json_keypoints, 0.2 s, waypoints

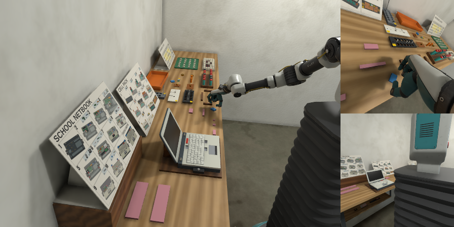R 343 -672 34, 9 5 -99, 55 -84 0, 21, tips 16 22 107, 17 72 107, 7 44 74, -10 40 66, -22 39 60. Base. Camera 813 751 810, -12 -86 -50, -99 11 3
{"arm": {"points": [332.2, -678.4, 153.4, 332.0, -654.5, 34.0, 354.5, -689.1, 34.2], "thumb": [16.3, 21.6, 106.7], "index": [16.7, 72.0, 107.3], "middle": [6.6, 43.6, 74.0], "ring": [-10.4, 39.7, 65.9], "little": [-21.6, 39.1, 59.6]}, "base": [0.0, 0.0, 0.000]}

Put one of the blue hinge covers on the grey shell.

{"arm": {"points": [331.8, -678.4, 143.5, 331.5, -654.4, 24.1, 354.2, -689.2, 24.3], "thumb": [16.4, 21.4, 106.6], "index": [16.4, 72.4, 107.4], "middle": [6.6, 43.6, 74.4], "ring": [-9.5, 39.8, 65.0], "little": [-21.2, 39.1, 60.0]}, "base": [-0.2, 0.0, -0.001]}
